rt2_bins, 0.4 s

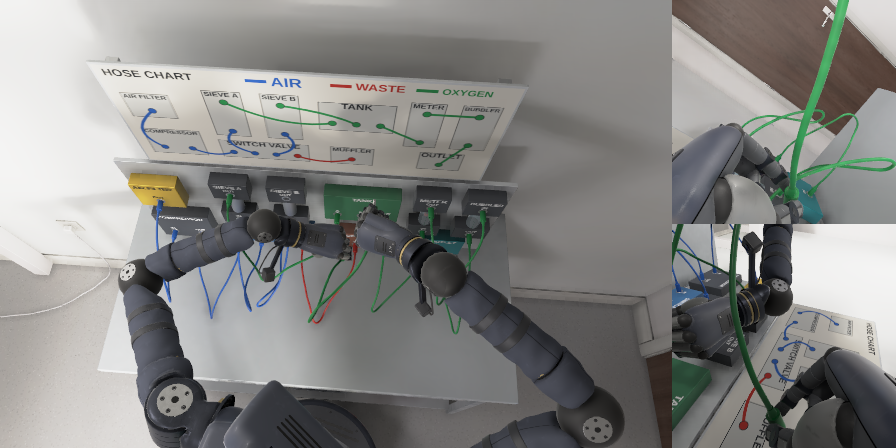R 530 -3 562, 81 26 -52, -31 95 -1, 1, tips 16 36 124, 16 59 126, 7 45 63, -10 43 56, -22 42 51. L 513 55 332, 26 -34 -90, -6 93 -37, 1, tips 16 -35 124, 17 -58 125, 7 -45 63, -10 -43 56, -22 -42 51. Base. Camera 106 -77 1442, 39 14 -91, 33 -94 -1

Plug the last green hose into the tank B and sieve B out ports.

0 146 138 44 119 160 124 255 128 128 128 128 128 128 128 128 128 128 128 128 128 128 128 139 188 143 147 32 124 255 128 128 128 128 128 128 128 128 128 128 128 128 128 128 128 128 128 128
